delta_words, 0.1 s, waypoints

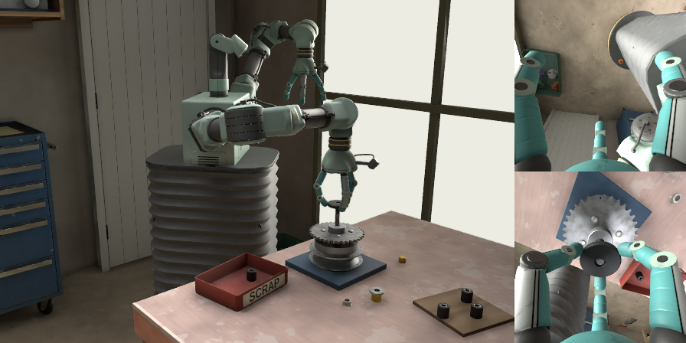R 218 444 1330, 1 100 0, -76 0 -65, 52, tips 0 -34 147, 29 17 146, -30 17 147. L 176 238 1947, 0 100 0, -17 0 -99, 142, tips 0 82 147, 71 -41 147, -71 -41 147. Base. Camera 636, 0 26 97, 100 0 0

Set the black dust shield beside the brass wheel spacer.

R right 6 up 17 near 14 tipaway 0 close 15t500505499i493496498m507496498 L near 1 tipaway 0 B501501500
